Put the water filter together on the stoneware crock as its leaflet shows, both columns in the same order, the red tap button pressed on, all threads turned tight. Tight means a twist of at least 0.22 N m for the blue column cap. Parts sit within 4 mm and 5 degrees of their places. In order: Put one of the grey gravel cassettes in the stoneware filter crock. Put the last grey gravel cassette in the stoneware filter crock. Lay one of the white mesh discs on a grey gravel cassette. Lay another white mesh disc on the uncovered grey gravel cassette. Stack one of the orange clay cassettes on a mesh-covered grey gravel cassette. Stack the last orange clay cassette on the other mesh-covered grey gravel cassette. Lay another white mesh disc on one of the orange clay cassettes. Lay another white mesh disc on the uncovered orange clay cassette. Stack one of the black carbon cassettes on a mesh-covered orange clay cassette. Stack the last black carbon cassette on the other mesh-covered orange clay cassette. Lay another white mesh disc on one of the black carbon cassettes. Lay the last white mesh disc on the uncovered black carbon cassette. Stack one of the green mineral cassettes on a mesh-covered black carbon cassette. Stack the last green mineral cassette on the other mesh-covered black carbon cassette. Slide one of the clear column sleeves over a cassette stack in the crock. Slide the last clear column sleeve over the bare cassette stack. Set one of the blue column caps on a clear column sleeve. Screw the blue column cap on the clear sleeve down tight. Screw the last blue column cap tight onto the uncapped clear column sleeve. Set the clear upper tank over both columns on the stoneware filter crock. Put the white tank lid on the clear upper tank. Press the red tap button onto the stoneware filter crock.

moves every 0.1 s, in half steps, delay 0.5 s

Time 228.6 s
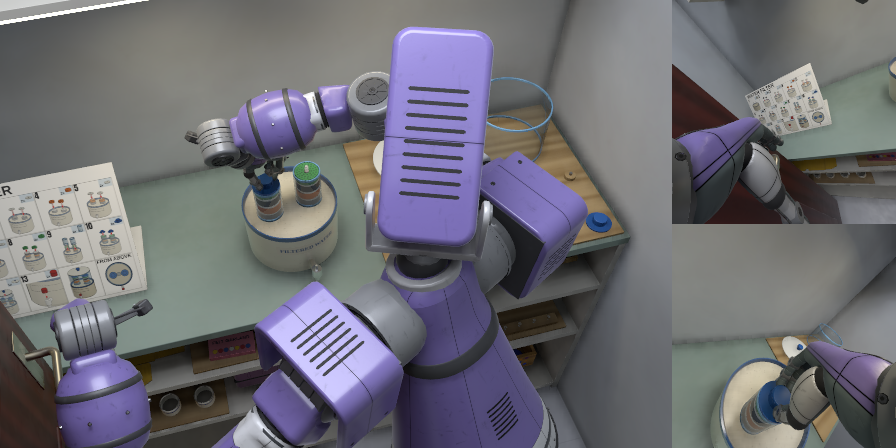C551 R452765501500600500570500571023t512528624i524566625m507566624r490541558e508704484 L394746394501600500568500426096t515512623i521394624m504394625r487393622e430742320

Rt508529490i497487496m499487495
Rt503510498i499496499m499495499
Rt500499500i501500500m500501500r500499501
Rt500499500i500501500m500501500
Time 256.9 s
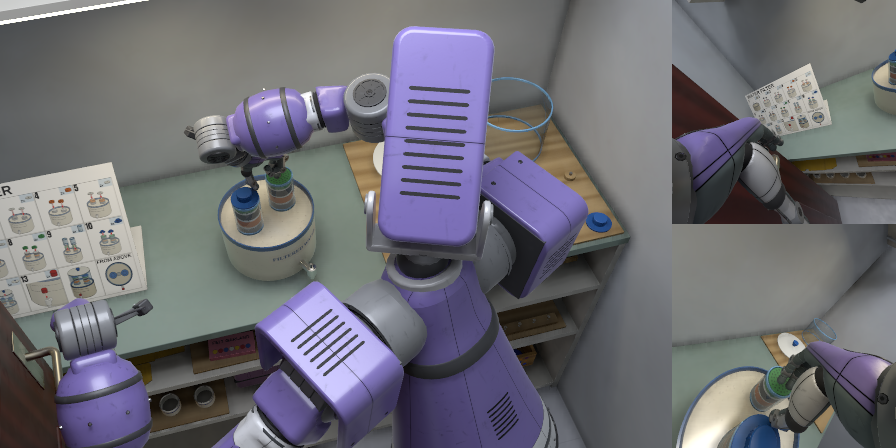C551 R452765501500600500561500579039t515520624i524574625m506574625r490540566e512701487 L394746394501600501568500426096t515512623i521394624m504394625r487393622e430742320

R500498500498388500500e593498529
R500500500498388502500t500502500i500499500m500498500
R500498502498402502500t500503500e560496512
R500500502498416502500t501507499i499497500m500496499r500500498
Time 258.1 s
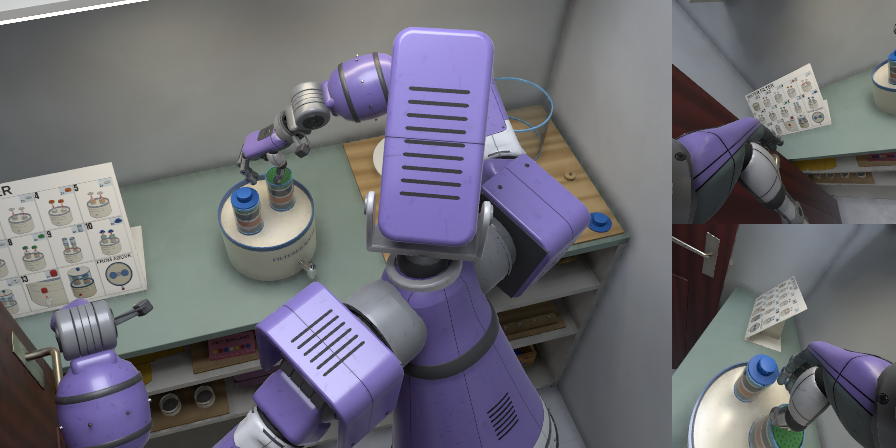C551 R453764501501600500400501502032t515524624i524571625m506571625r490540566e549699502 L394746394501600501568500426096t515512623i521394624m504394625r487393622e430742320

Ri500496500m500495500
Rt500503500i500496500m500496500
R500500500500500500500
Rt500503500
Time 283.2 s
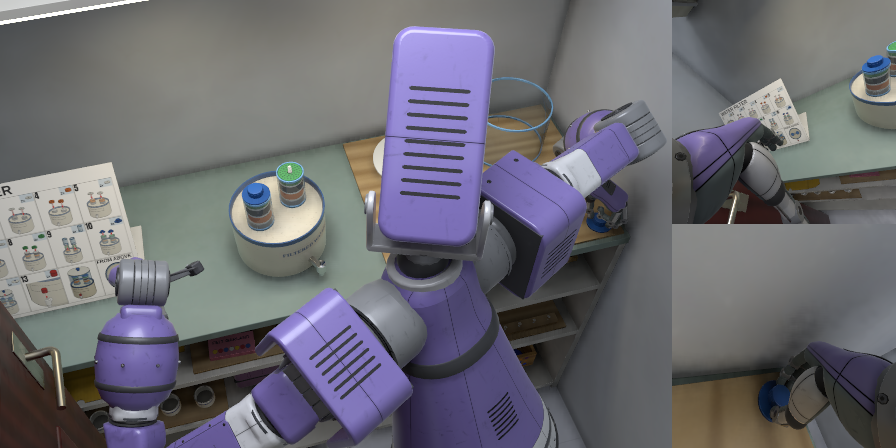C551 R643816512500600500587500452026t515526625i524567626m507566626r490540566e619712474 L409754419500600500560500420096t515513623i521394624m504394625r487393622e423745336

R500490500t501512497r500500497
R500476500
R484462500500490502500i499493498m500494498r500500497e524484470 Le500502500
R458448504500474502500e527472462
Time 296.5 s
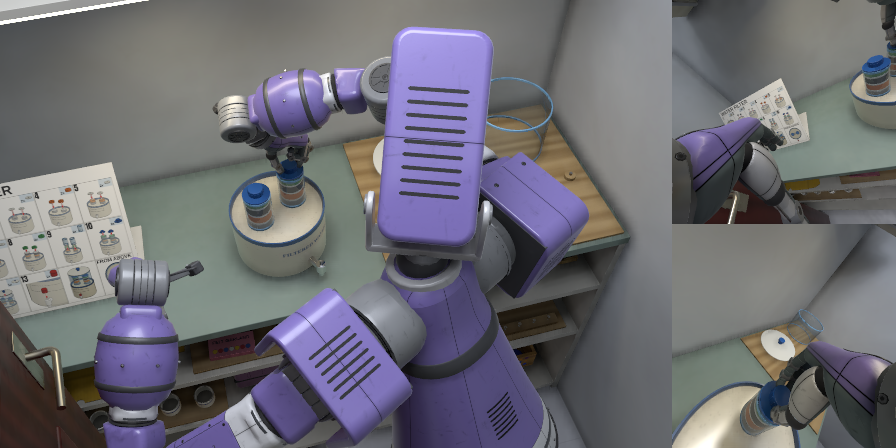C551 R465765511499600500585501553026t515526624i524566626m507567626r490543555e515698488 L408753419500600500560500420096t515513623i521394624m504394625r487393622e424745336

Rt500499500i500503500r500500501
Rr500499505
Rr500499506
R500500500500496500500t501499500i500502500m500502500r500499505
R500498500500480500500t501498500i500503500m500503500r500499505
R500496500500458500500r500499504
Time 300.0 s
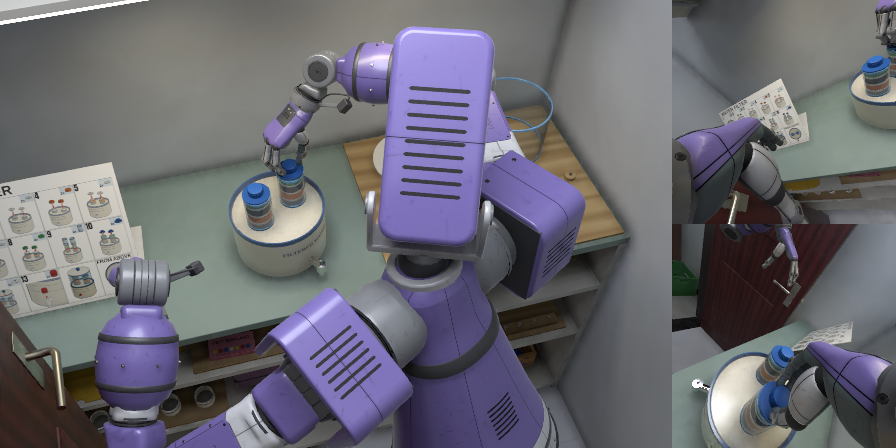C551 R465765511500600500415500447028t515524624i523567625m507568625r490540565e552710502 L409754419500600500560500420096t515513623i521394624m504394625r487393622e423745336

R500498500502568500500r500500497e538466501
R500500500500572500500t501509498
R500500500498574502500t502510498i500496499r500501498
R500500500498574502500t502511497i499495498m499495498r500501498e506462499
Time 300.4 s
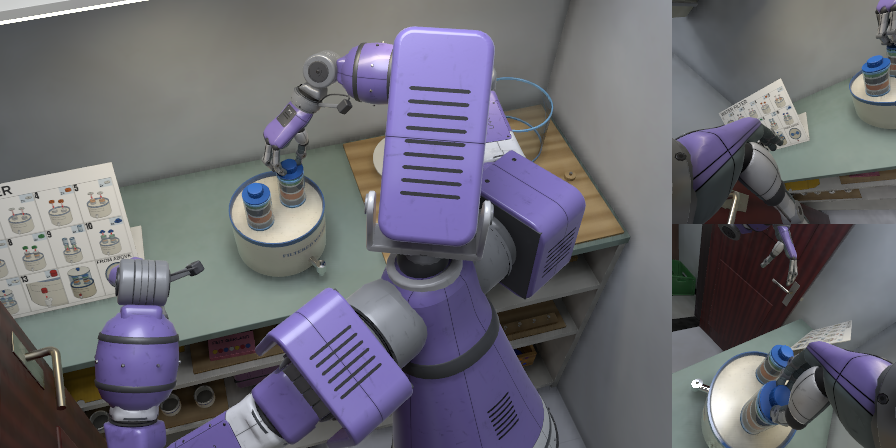C551 R465765511500600500412500453025t515526624i524566625m506566625r490540561e555710502 L409754419500600500560500420096t515513623i521394624m504394625r487393622e423745336

R500500500500576500500
R500500500500580500500r500501499
R498498500500588500500
R498498502500596500500e447494497
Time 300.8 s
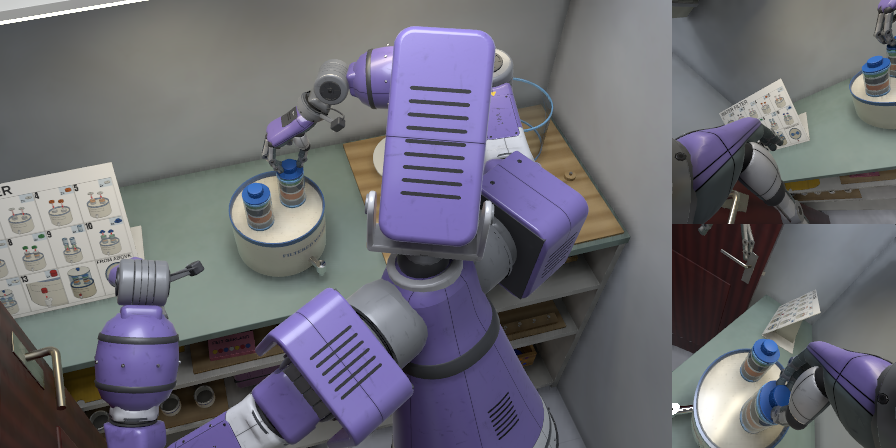C551 R465765511501600500400501500025t514526624i523566626m507567625r490540558e561703502 L409754419500600500560500420096t515513623i521394624m504394625r487393622e424745336

R500500502500602500500r499501499
R500498502502606500500e413496488
R500498502502606498500
R500498502500606498500e406506477
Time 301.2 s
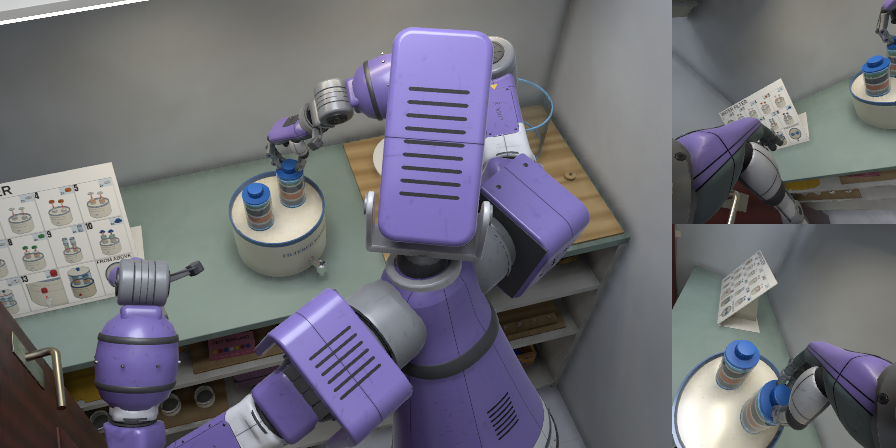C551 R465765511500600499417501555025t514527624i523566625m506567625r490542556e558699502 L408754419500600500560500420096t515513623i521394624m504394625r487393622e423745336

R500498500500608498500
R500498500502608498500
R502500500500606498500e416504461
R502498500500592498500e426482460
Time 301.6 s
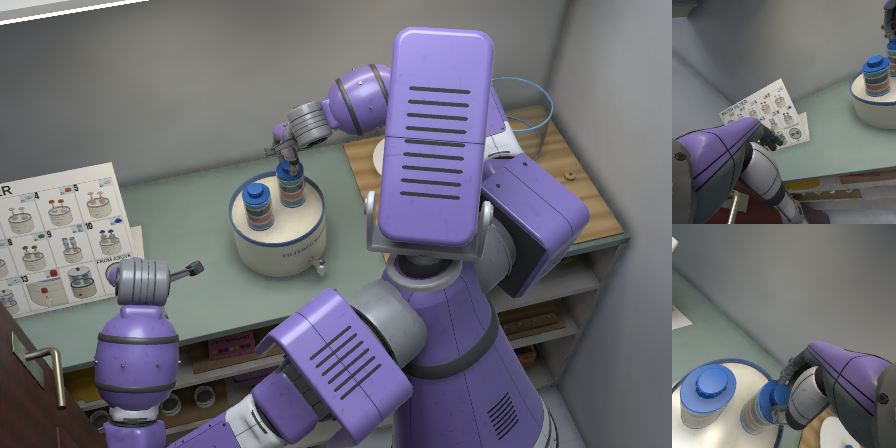C551 R465765511499600499477500597025t515526624i523566625m506566625r489543556e541698500 L408754419500600500560500420096t515513623i521394624m504394625r487393622e423745336

R500498500500570498500e443480466
R500498500500542500500
R502496500500518500500
hold
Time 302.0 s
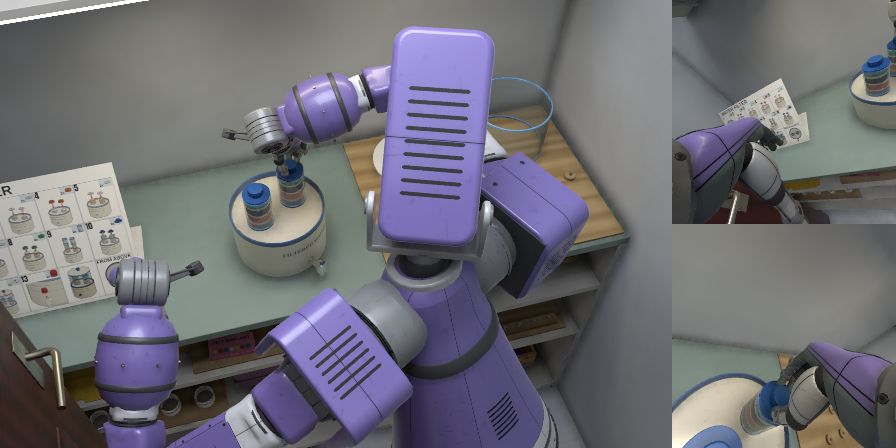C551 R465765511499600500553501585025t514526624i523566625m506566625r489543555e523701493 L409754419500600500560500420096t515513623i521394624m504394625r487393622e424745336

hold
Rt503511498
Rt501505499i500498499m500498499
R500498500t499500500i500501500m500501500
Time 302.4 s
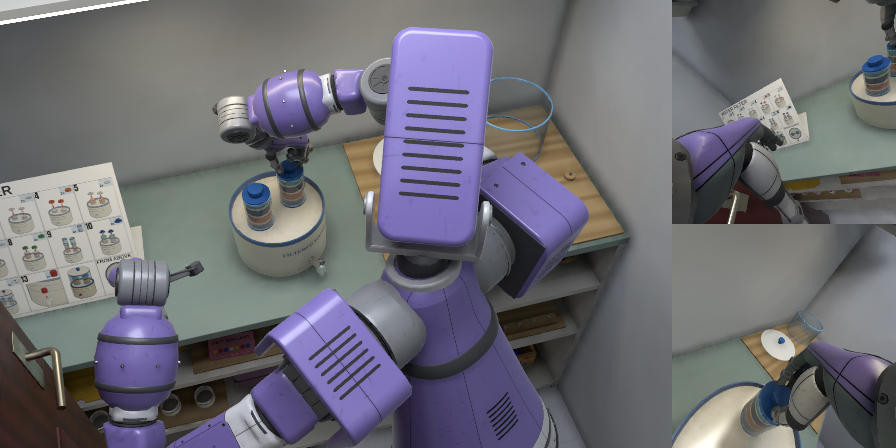C551 R465765511499600500584501553025t514526624i523566625m506566625r489543555e515699489 L408754419500600500560500420096t515513623i521394624m504394625r487393622e423745336

Rt500499500
Rt500498500i500502500m500502500
Rt500498500i500502500m500502500
hold
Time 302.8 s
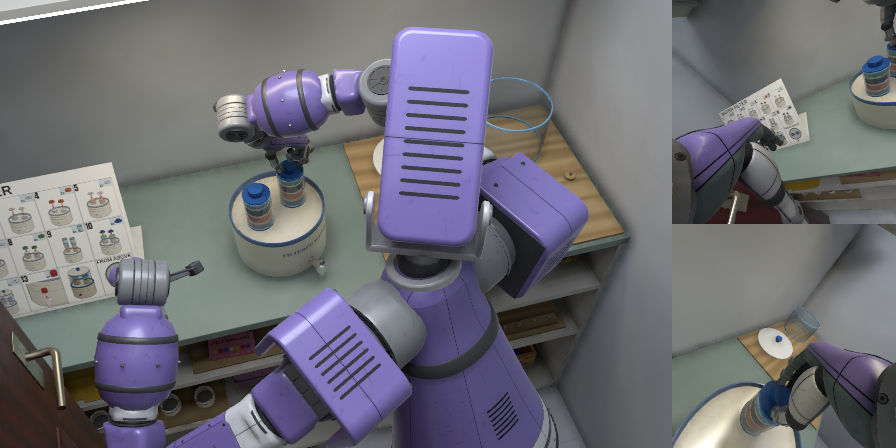C551 R465765511500600500585500553025t515526624i523566625m506566625r489543555e515699489 L408754419500600500560500420096t515513623i521394624m504394625r487393622e423745336

hold
Rt501500500m500501500r500499504
R500500500500486500500t501497500i500504500m500504500r500499505e506488501
R500496500500466500500r500500506
R502494500500440500500r501499505
R502498500500414500500i500502500r501499505
R500496500500400500500m501501500r501498504e571466530
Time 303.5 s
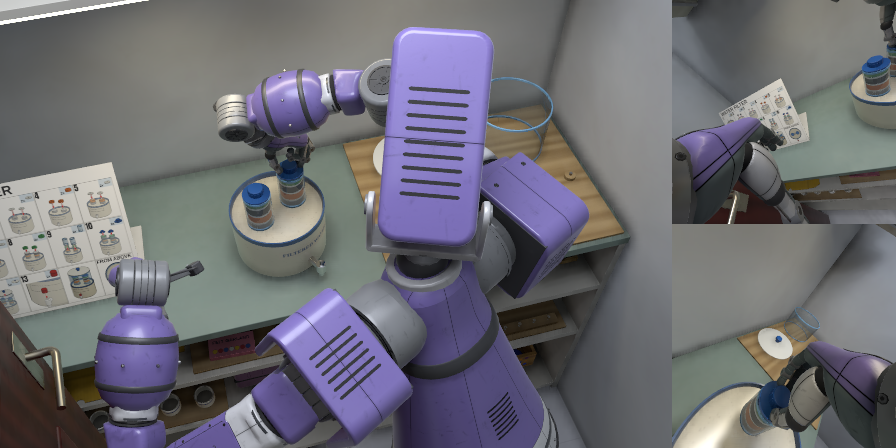C551 R465765511500600500585500553031t514523624i523569625m506569625r489543556e515699489 L409754419500600500560500420096t515513623i521394624m504394625r487393622e423745336

R500498500500396500500
R502500500498396500500e585482528
R502500500498394500500
R500500500498394500500e592496521
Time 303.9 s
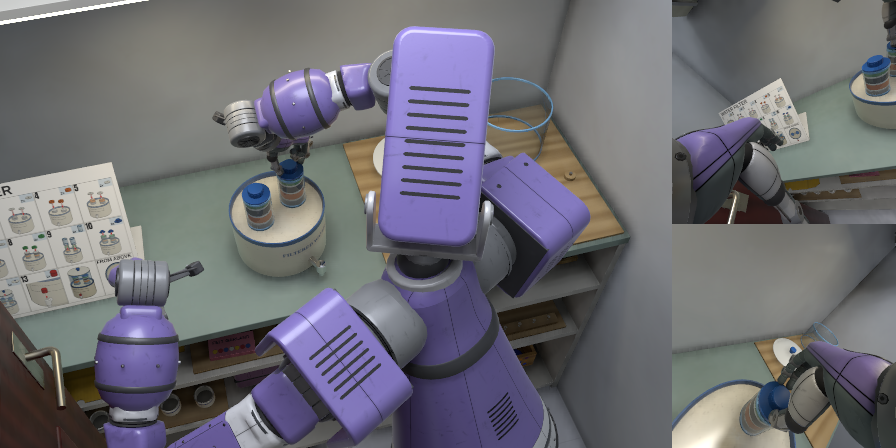C551 R465764511500600500555500584038t515520624i523573625m506573625r490541563e523694493 L408754419500600500560500420096t515513623i521394624m504394625r487393622e424745336

R500500500498398502500
R500500500498402502500e576504509
R500498502498410502500
R500498502498416500500t500502500i500498500m500497500e534490499
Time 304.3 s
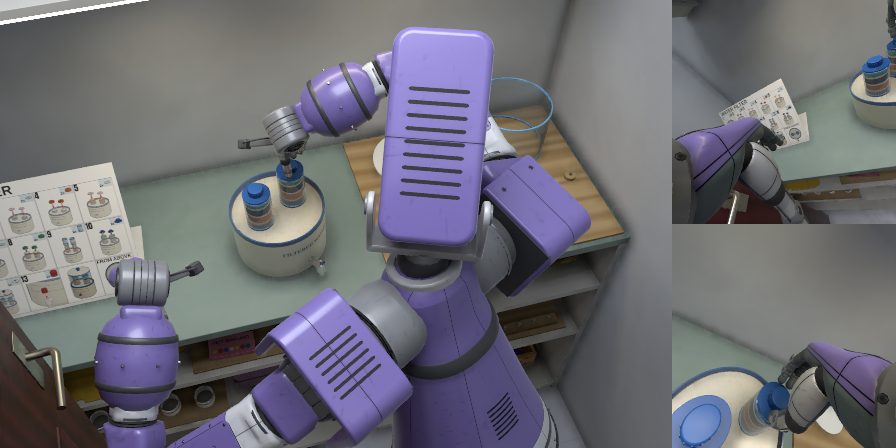C551 R465764511501600500479500598039t515520624i523574625m507574625r490540566e540690499 L408754419500600500560500420096t515513623i521394624m504394625r487393622e423745336

R500502502498424500500t500503500i500499500m500499500
R497498505500432502500t500508499i500497500m500497499r500501498e519526505
R499500504498436502500t500501500i500501500m499500500r499500500e516556510
R501502504498430500500t500503500i500498500m500497500e505576509
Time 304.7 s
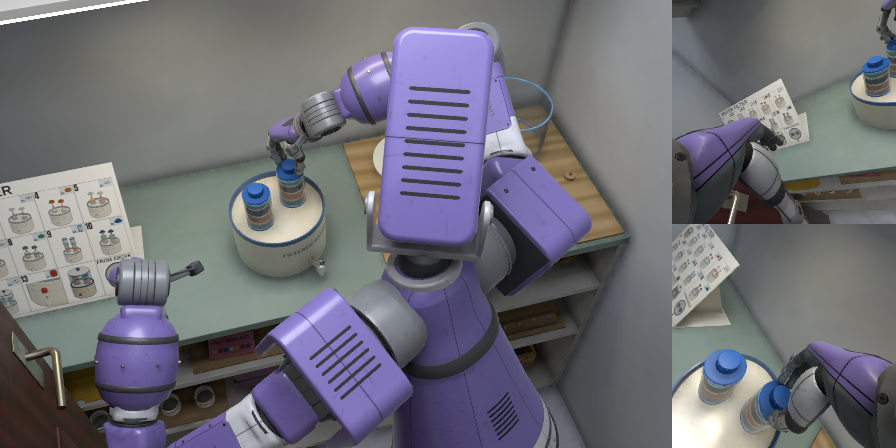C551 R465764511501600500419501558039t515520624i523574625m507574625r490540566e556690501 L409753419500600500560500420096t515513623i521394624m504394625r487393622e424745336

R498502502500424502500t500506499i500497500m500496500r500500498e491584507
R500504502500424502500t500509499i500495500m500495499
R500506500500436500500t499497500i500501500m500502500r500500501
R498502498500450500500t499497501i500499501m500501501
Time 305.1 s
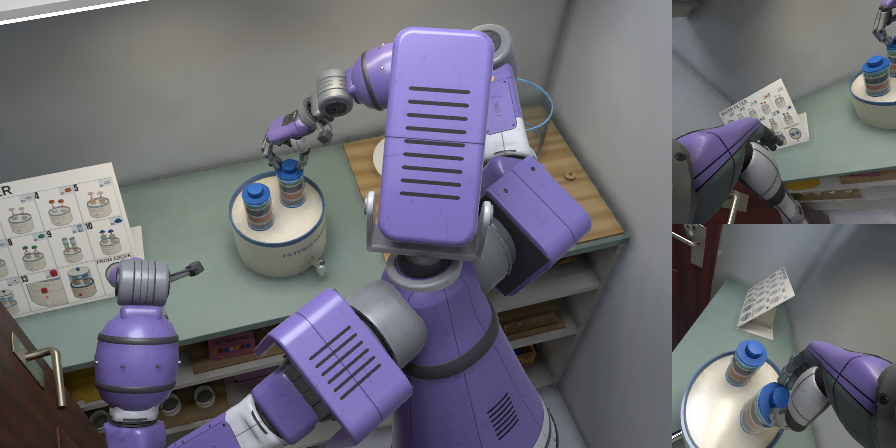C551 R465764511501600500400501509032t515525624i523572625m506571625r490541565e559695502 L409754419500600500560500420096t515513623i521394624m504394625r487393622e423745336

R498504500500474500500t499501500m500499500
Rt500508499i500496500m500496500r500500499
R500500500t501512497i500495498m500495498r500500497
Rt500511497
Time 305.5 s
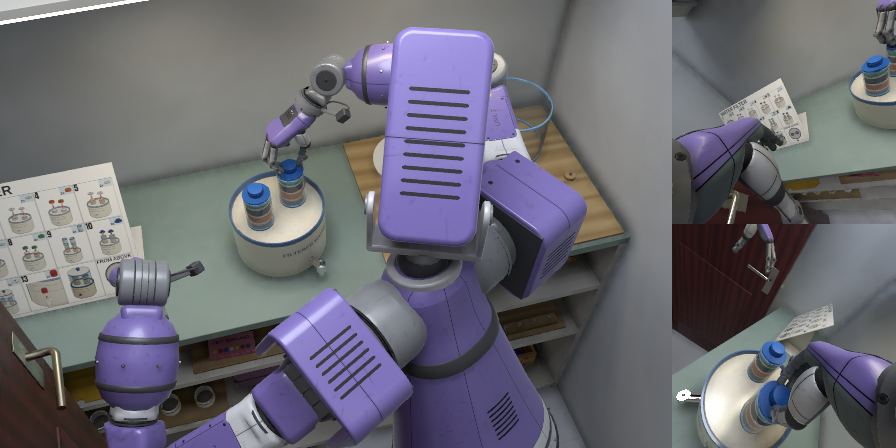C551 R465764511500600500408500462027t516527624i523569625m506569625r490541563e557707503 L409754419500600500560500420096t515513623i521394624m504394625r487393622e423746336

Rt501512498i499495499m500494499r500500497
R498498498500506500500r500500497
R498498498500524500500m500495499
R500500500500546500500t501512497r500501497
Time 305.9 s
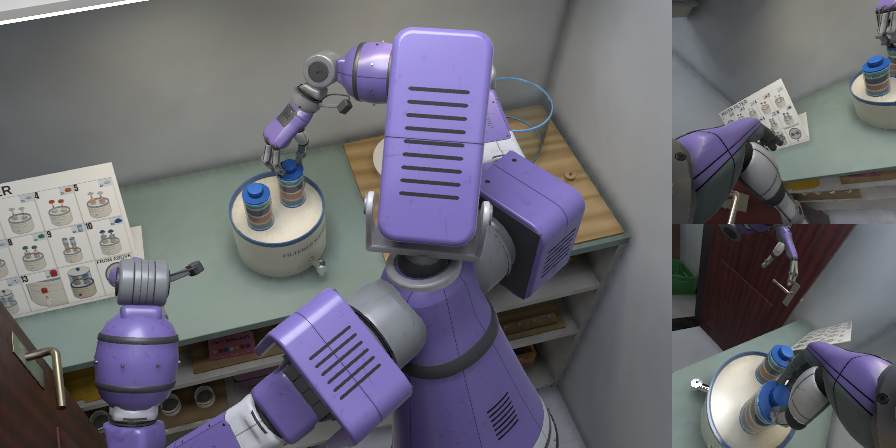C551 R465765511500600500415500447026t515526624i524567625m506568625r490540564e552710502 L409754419500600500560500420096t515513623i521394624m504394625r487393622e423745336

R500500500500564500500e538470501
R500500500500572500500
R500500500500576500500r500501497
R500500500500576500500e508458497
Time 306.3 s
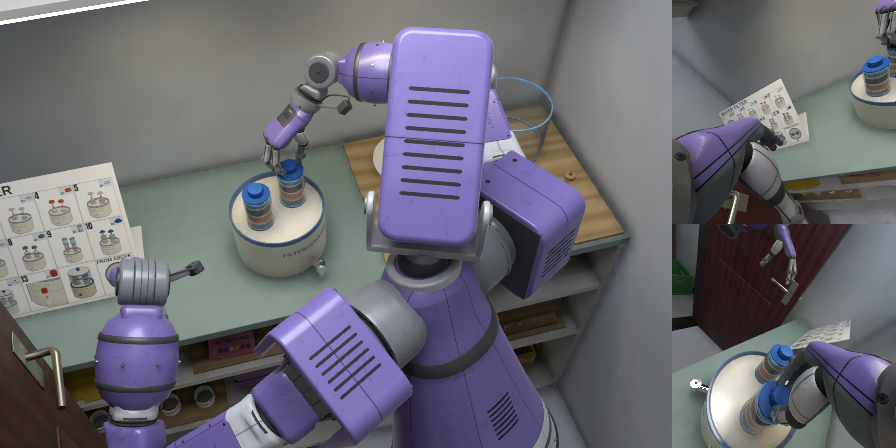C551 R465765511500600500411500454025t515526625i523566625m507566625r490540561e554709502 L409754419500600500560500420096t515513623i521394624m504394625r487393622e423745336

R500500500500574500500
R500500500498576500500e484476498
R498500500500584500500
R498500500500590500500
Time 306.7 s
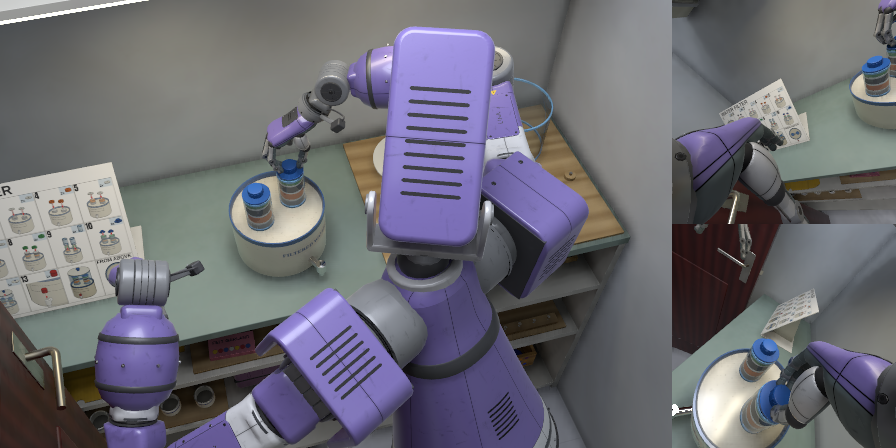C551 R465765511501600500400501503025t515527624i523567625m507567625r490541558e561702502 L409754419500600500560500420096t515513623i521394624m504394625r487393622e424745336

R498500502500598500500e437496495
R498500502500606500500
R500500502502606500500e409498485
R500500502502604498500
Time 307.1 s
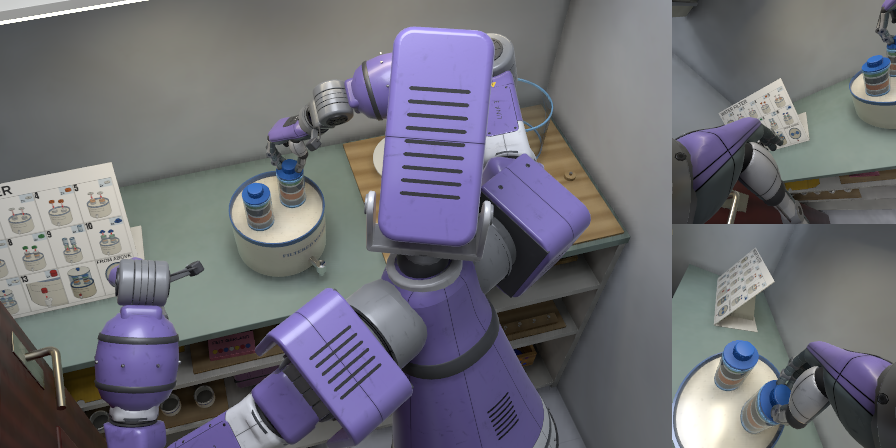C551 R465765511501600499418501558025t515527624i523567625m507567625r490542556e558697502 L409754419500600500560500420096t515513623i521394624m504394625r487393622e423746336

R500498502500606498500
R500498502500606498500e413518470
R500500502500610498500
R502500500500602498500e422504461
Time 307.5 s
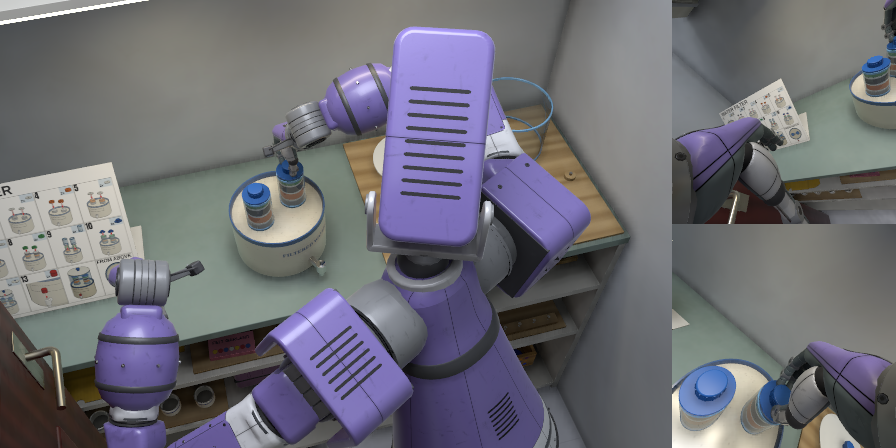C551 R465765511499600499479501598025t515527624i523567625m507567625r490542556e543696500 L409754419500600500560500420096t515513623i521394624m504394625r487393622e423745336

R502500500500580498500e436488463
R500498500500554498500t502508498i500498499m500497499r500501500
R502498500500526500500t500502500i500499500m500499500r500501500
Rt500499500i500501500m500501500r500499500
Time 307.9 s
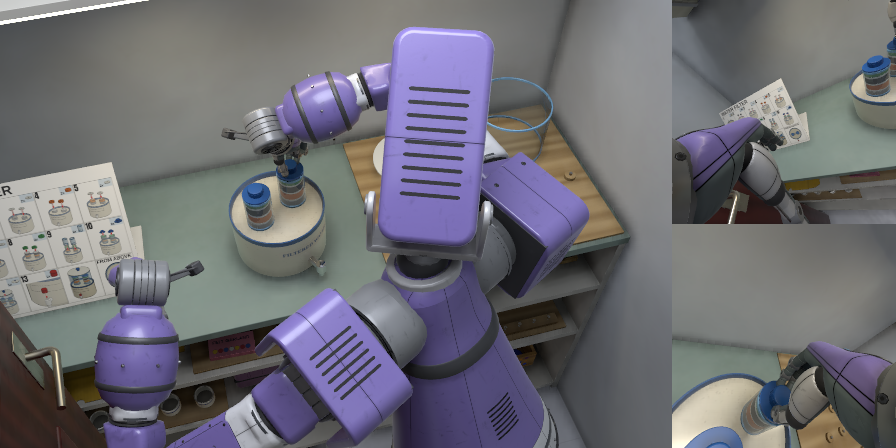C551 R464765511499600500555501584025t514526624i523566625m507567625r490542556e524700494 L408754419500600500560500420096t515513623i521394624m504394625r487393622e423745336

Rt500499500i500501500m500501500r500499500
Rt500499500i500502500m500502500
Rt500498500i500503500m500503500
hold
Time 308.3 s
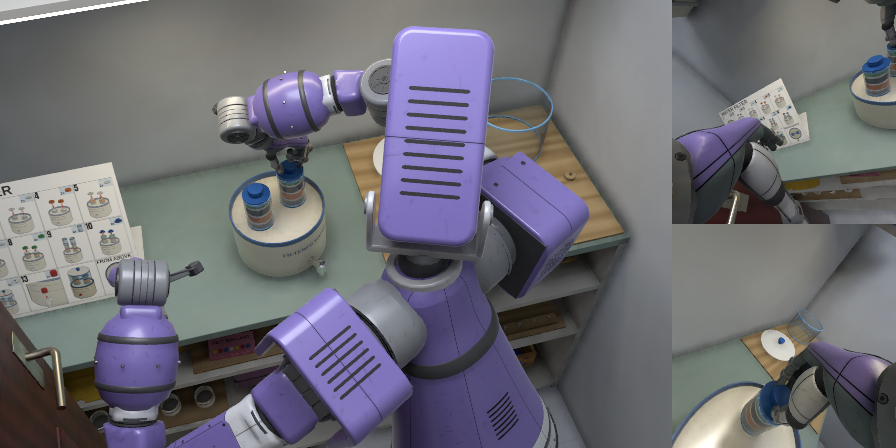C551 R465765511499600500584500554026t514526624i524567625m507567625r490543556e515700489 L408754419500600500560500420096t515513623i521394624m504394625r487393622e424745336

hold
Ri500501500r500499503
Rt501500500r500499505
R500500500500494500500t501497500i500503500m500503500r500499505
R500498500500476500500r500499506
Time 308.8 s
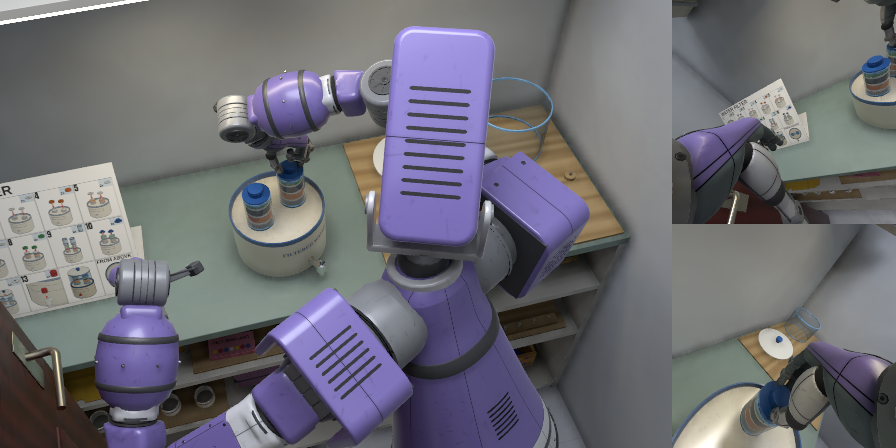C551 R465765511499600500585500553032t514523625i524569625m507570625r490542556e515700489 L409754419500600500560500420096t515513623i521394624m504394625r487393622e424745336

R500496500500452500500r500500505e526474514
R500494500500424500500
R500496500498404500500r500500502
R500498500498396500500e577472531
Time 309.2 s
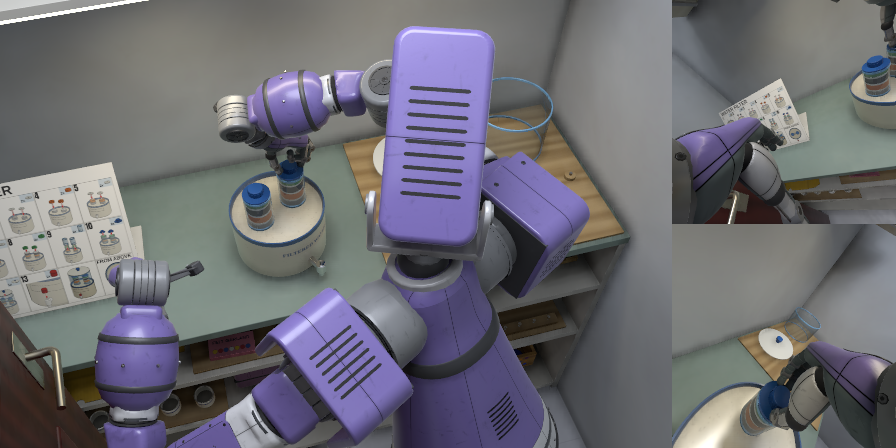C551 R465765511500600500584500555034t515522625i524571625m507571625r490541560e516700489 L409754419500600500560500420096t515513623i521394624m504394625r487393622e424745336

R500498500500394500500
R502500500500396500500e589486526
R500498500500394500500
R500500500498396500500e591500517
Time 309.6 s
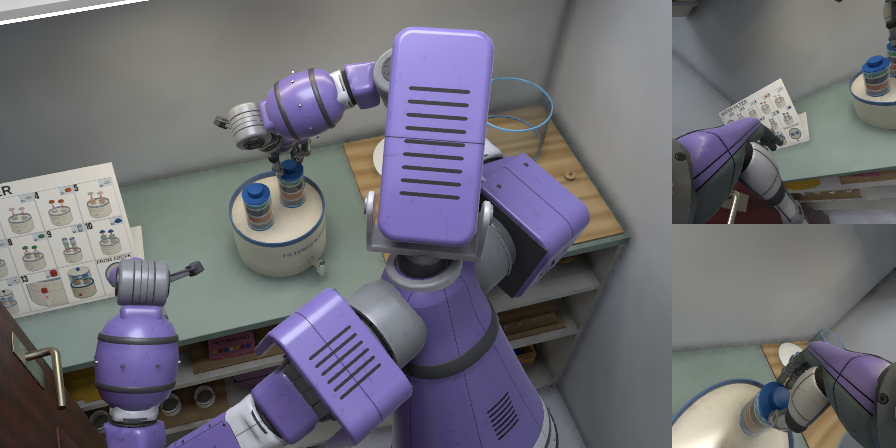C551 R465764511500600500545500589039t515520625i524573625m507574625r490540565e525694494 L408754419500600500560500420096t515513623i521394624m504394625r487393622e423745336

R500500500498398502500
R500500500498406502500e566504507
R502502502498414500500t500502500i500499500m500499500e540492500
R500500502498420500500t500504500m500498500
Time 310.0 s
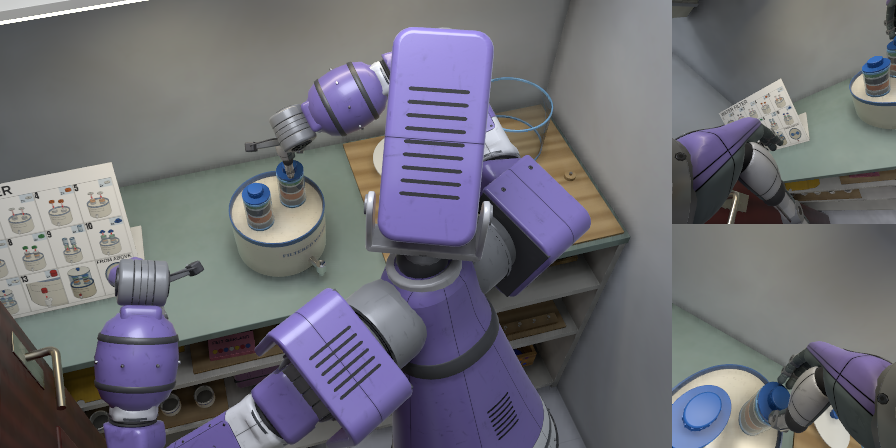C551 R465764511501600500468500595039t515520625i524573625m507574625r490540566e543691499 L409754419500600500560500420096t515513623i521394624m504394625r487393622e423745336

R499496504498430502500t500501500m500499500
R499500504498434502500t500503500i500498500m500499500
R499500504500432502500t500500499i500499500m500499500e507564509
R498502502500426500500t500501500e497586508
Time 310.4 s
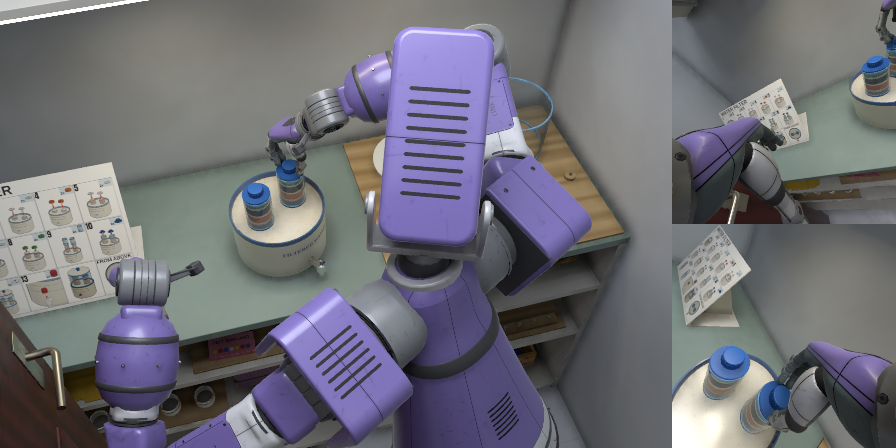C551 R465765510502600500413501550039t515520625i524573625m507574625r490540566e557691501 L409754419500600500560500420096t515513623i521394624m504394625r487393622e423745336

R500504502498426500500t500499500e480582505
R500506500498430500500
R500504500500442502500t500501500i500498500m500498500
R498500500502466502500t500505500i500495500m500495500
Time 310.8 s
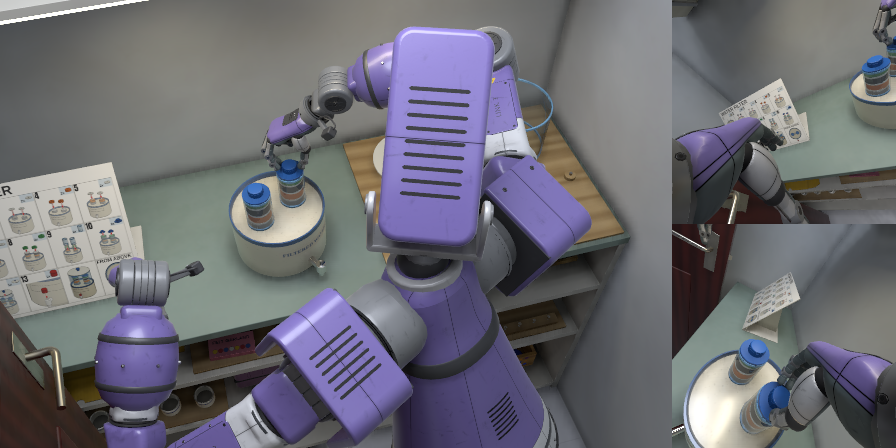C551 R465764511501600500400501500034t515523624i524571625m507572625r490540566e560697502 L409754419500600500560500420096t515513623i521394624m504394625r487393622e424745336

R500502498500486500500
Rt500505500i500495500m500495500
Rt500503499i500499499m500499499
Rt501507498i500498499m500498499r500501498
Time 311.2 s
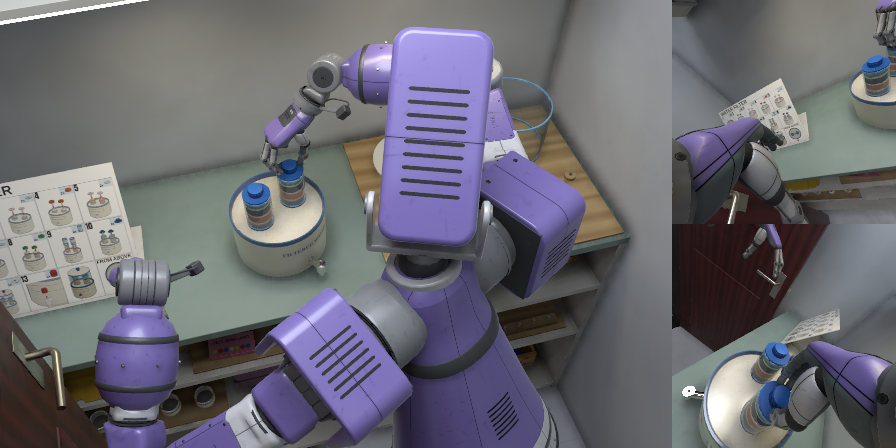C551 R465765511500600500412500452034t515522624i524571625m507571625r490540566e554710502 L408754419500600500560500420096t515513623i521394624m504394625r487393622e423745336

Rt501512497i499496499m499496498r500500497
R500500500500518500500
R500500500500540500500i499495499m500495498r500500497
R500500500502556500500r500500497
R500500500502568500500e535464501
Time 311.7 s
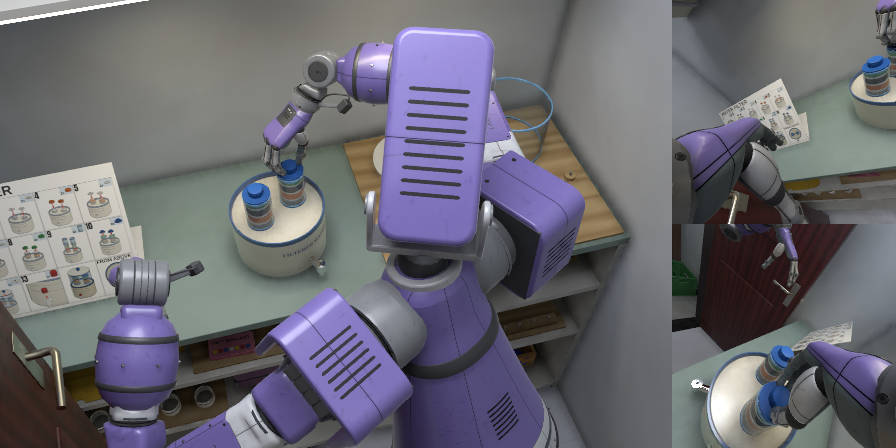C551 R465765511500600500415500447027t515525624i524567625m507567625r490540566e552711502 L409754419500600500560500420096t515513623i521394624m504394625r487393622e423745336

R500500502500574500500r500501497
R500500502498574500500
R500500500498572500500
R500500500500576500500t502511498r500501497e494498499
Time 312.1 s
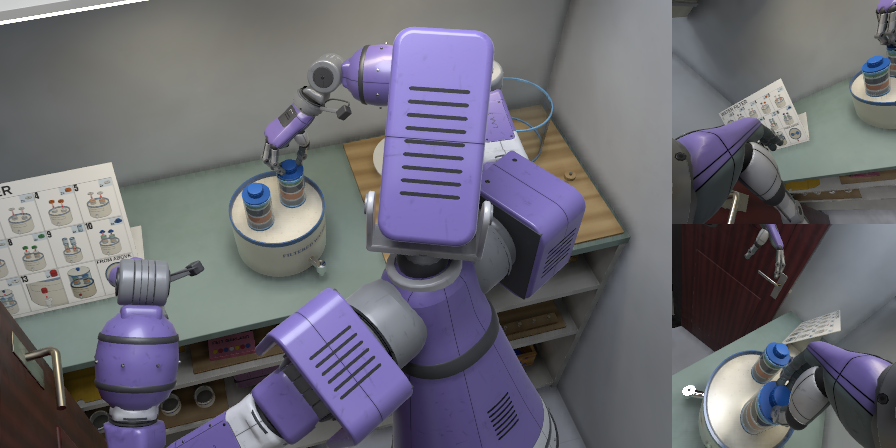C551 R465765511500600500407500464025t514526624i523566625m506567625r490540562e556710502 L409754419500600500560500420096t515513623i521394624m504394625r487393622e423745336

R500500500500582500500
R500500500500590500500
R500500500502596500500
R500500500502604500500e424498495
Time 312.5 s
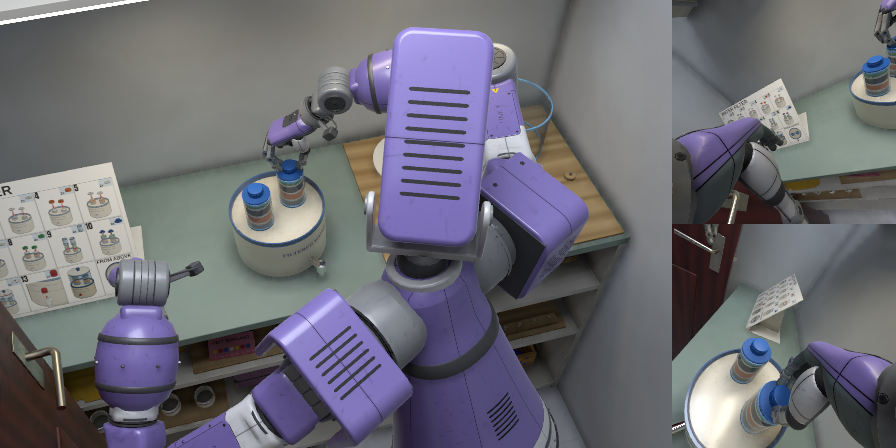C551 R465765511501600500403501524025t514526624i523566625m507567625r490541559e561701502 L409754419500600500560500420096t515513623i521394624m504394625r487393622e423745336

R498500502500606500500
R500500502500608500500e405502483
R500500500500608498500
R500500500500608498500
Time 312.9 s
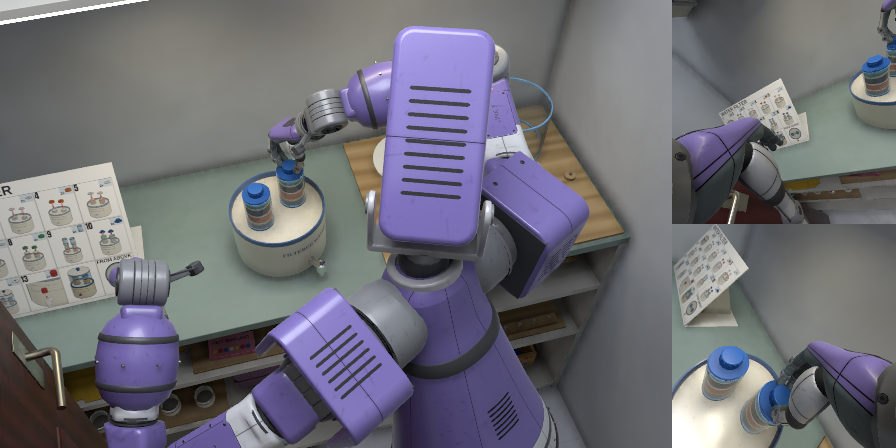C551 R465765511500600499437501578025t515527624i524567625m507567625r490542556e555703502 L409754419500600500560500420096t515513623i521394624m504394625r487393622e424745336

R500502500500606498500e408494465
R502502500499604496500e409466456
R500500500500588498500e425466458
R500498500500566498500e449480467
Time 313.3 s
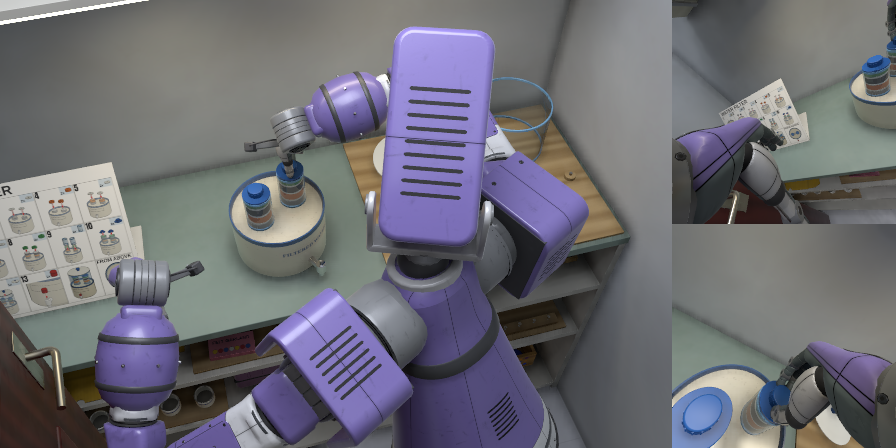C551 R465765511499600499511501599025t515526624i523566625m507567625r490542556e536704499 L409754419500600500560500420096t515513623i521394624m504394625r487393622e423745336

R500498500500536500500
R500498500500514500500
hold
hold
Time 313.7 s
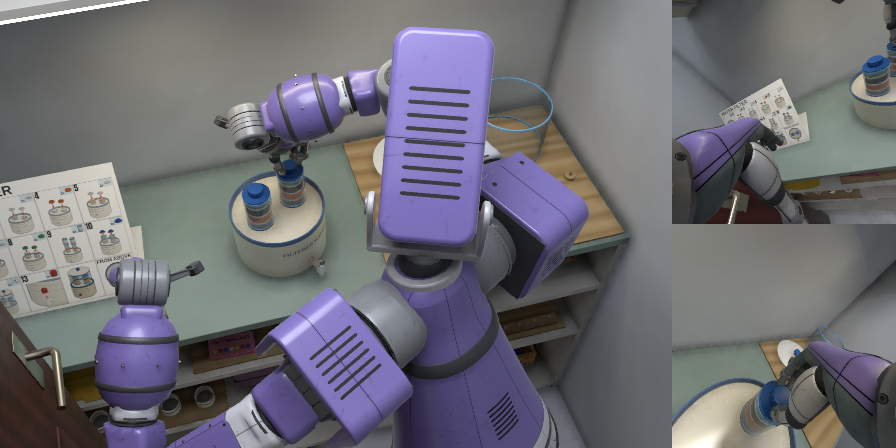C551 R465765511499600500575501566025t515526624i523566625m507567624r490542556e518700491 L408754419500600500560500420096t515513623i521394624m504394625r487393622e423745336

Rt502509498i500496499m499496499r500501500
Rt501504499i500498500m500498500
Rt500499500i500501500m500501500r500499500
Rt500499500r500499500
